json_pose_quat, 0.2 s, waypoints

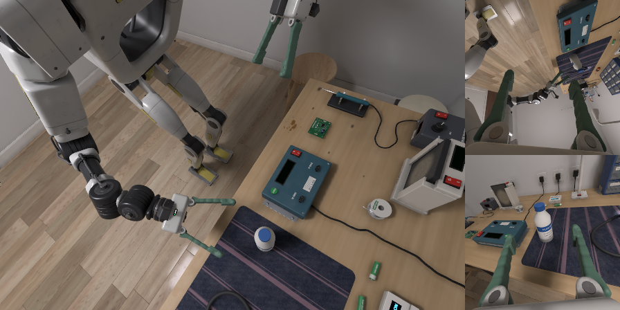R 573 -378 117, 90 32 -29, 33 -94 -3, 124. L 485 34 303, -3 -62 -79, 86 -42 30, 124. Camera 724 -413 739, -36 32 -87, 83 54 -14
{"right": {"position": [0.573, -0.378, 0.117], "rotation": [0.111, -0.794, -0.124, -0.585], "gripper": 0.124}, "left": {"position": [0.485, 0.034, 0.303], "rotation": [0.277, 0.825, 0.460, -0.174], "gripper": 0.124}}

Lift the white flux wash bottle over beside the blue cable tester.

{"right": {"position": [0.583, -0.380, 0.096], "rotation": [0.088, -0.801, -0.119, -0.581]}, "left": {"position": [0.487, 0.035, 0.302], "rotation": [0.277, 0.827, 0.459, -0.169]}}
